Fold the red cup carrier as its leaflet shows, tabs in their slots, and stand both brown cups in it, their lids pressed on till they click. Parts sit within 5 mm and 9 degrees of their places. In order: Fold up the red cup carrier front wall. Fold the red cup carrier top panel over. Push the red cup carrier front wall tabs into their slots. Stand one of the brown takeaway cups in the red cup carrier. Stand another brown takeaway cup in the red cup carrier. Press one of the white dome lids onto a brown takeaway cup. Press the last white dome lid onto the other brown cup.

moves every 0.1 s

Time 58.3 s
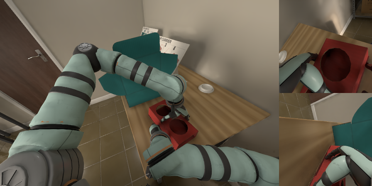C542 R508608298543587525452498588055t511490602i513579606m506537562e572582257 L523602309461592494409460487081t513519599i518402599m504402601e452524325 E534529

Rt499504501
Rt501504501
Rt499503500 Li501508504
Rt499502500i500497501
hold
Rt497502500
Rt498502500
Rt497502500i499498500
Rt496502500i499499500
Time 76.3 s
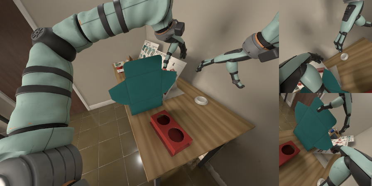C538 R562552328501600501453500588081t513469589i518610590m503611591e601547252 L529539346500600501425501434081t513520598i518401598m504400600e439509320 E534529

R500481499e494477495 L500481499e503483498
R500480498e494478495 L500481499e503483498
R500478499e493477496 L500478499e504482497
R500480499e493478497 L500480499e504484498
R500482499e493480497 L500482499e503485499
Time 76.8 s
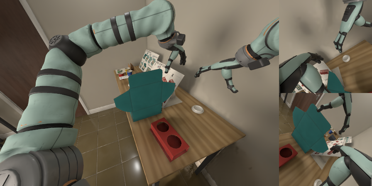C536 R566554333501600501453500588081t513469589i518610590m503611591e601545254 L533541351500600501424501435081t513520598i518401598m504400600e443511323 E534529

R500480499e493479497 L500480500e503483498
R500479499e493478497 L500480499e504484498
R500481499e494480498 L500481498e504485499
R500482499e494480498 L500481499500500500500e504485499
R500480499e493479498 L501480499e504485499
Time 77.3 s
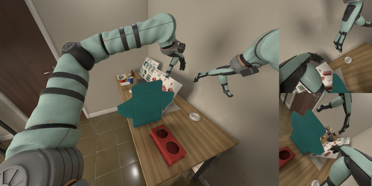C533 R570556339501600501453500588081t513469589i518610590m503611591e601547258 L537544357500600501424501435081t513520598i518401598m504400600e448516328 E534529

R500480499e493479498 L501480499e504484499
R500479498e493478498 L500480499e504484499
R500479498e493478499 L500479499e504485499
R500482499500500501500e493480499 L500481499500500500500e504487500
R501487499e494483499 L500487499e503488501
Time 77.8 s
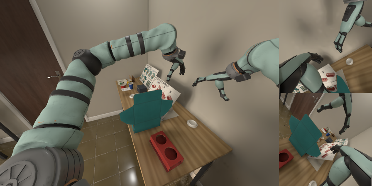C531 R573559344500600500453500589081t513469589i518610590m503611591e601548261 L541546362500600500424500435081t513520598i518401598m504400600e452520332 E534529

R501492499500500500500 L501492500e503494501
Le504502502
L500499499
L500497499500500500500
R500497499
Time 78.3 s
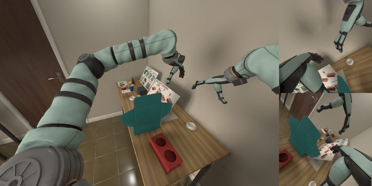C531 R574561345500600500453500589081t513469589i518610590m503611591e601549261 L541548364500600500424500435081t513520598i518401598m504400600e453522333 E534529

hold
hold
B500503499
B500507497
B500511495
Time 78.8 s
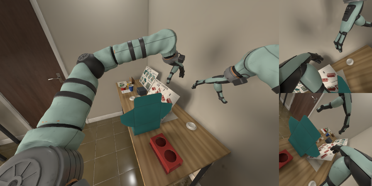C531 R574561345500600500453500589081t513469589i518610590m503611591e601549262 L541548364500600500424500435081t513520598i518401598m504400600e452522334 E534529

B500516493
B500521491
B500525489
B500529487
R498498499 B500533485
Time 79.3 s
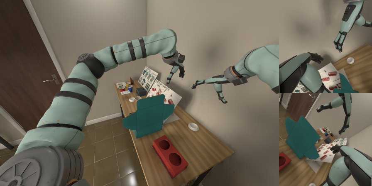C531 R574561345500600500453500589081t513469589i518610590m503611591e601549262 L541548364500600500424500435081t513520598i518401598m504400600e452522334 E534529

B500537484
B500540482
L498499500 B500544480
B500548479
B500552477
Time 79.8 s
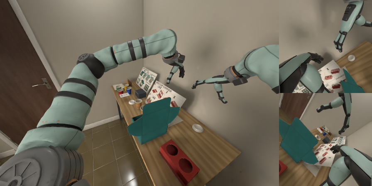C531 R574561345500600500453500589081t513469589i518610590m503611591e601549262 L541548364500600500424500435081t513520598i518401598m504400600e452522334 E534529

B500555476
B501558475
B501560473
B501563472
B501565471
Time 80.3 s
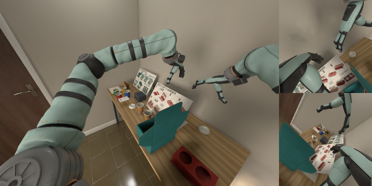C531 R574561345500600500453500589081t513469589i518610590m503611591e601549262 L541548364500600500424500435081t513520598i518401598m504400600e453522334 E534529

B501567470
B501569470
B501571469
B501572468
B501572468
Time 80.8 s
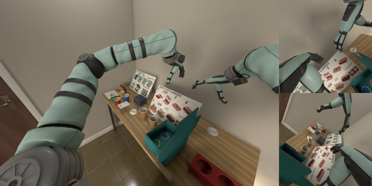C531 R574561345500600500453500589081t513469589i518610590m503611591e601549262 L541548364500600500424500435081t513520598i518401598m504400600e453522334 E534529

B501573468
B501573468
B501573468
B501573468
B501573468
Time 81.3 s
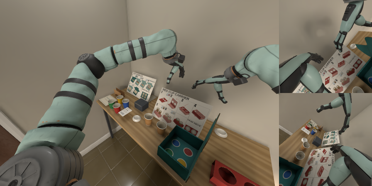C531 R574561345500600500453500589081t513469589i518610590m503611591e602549262 L541548364500600500424500435081t513520598i518401598m504400600e453522334 E534529

B501573468
B501571468
B501570469
B501568470
B501566471
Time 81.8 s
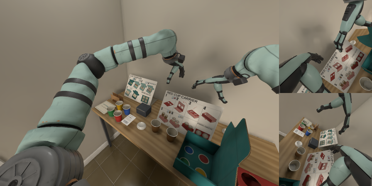C531 R574561345500600500453500589081t513469589i518610590m503611591e602549261 L542548364500600500424500435081t513520598i518401598m504400600e454522333 E534529

B501564472
B501562472
B501559474
B501556475
B500553476
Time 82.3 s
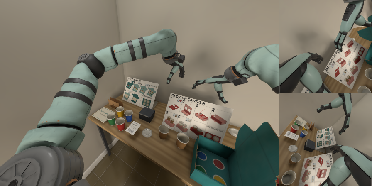C531 R574561345500600500453500589081t513469589i518610590m503611591e602549261 L542548364500600500424500435081t513520598i518401598m504400600e454522333 E534529

B500550478
B500546480
B500543481
B500540483
B501535484
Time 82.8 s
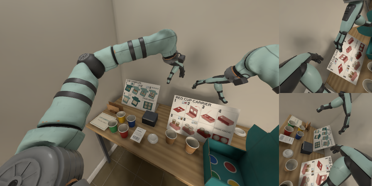C531 R574561345500600500453500589081t513469589i518610590m503611591e602549261 L542548363500600500424500435081t513520598i518401598m504400600e454522333 E534529

B501531486
B500527488
B499523490
B500518492
B500514494
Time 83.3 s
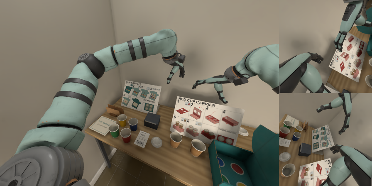C531 R574561345500600500454500589081t513469589i518610590m503611591e602549261 L542548363500600500424500435081t513520598i518401598m504400600e454522333 E534529

B500510496
hold
hold
hold
hold
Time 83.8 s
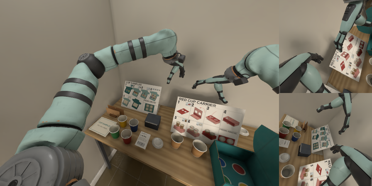C531 R574561345500600500453500589081t513469589i518610590m503611591e602549261 L542548363500600500424500435081t513520598i518401598m504400600e453522333 E534529

hold
hold
hold
hold
hold
